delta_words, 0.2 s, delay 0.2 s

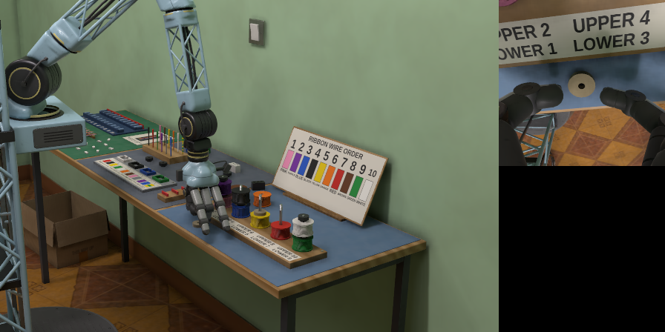R -137 796 1978, 0 100 0, 44 0 -90, 41, tips 0 -33 157, 30 124 157, 0 31 160, -30 124 157. Base. Camera 821, 0 31 95, 100 -1 0

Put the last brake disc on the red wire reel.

R down 22 tipright 1 close 1t500499500i500500501m500500500r500499501 B500500500
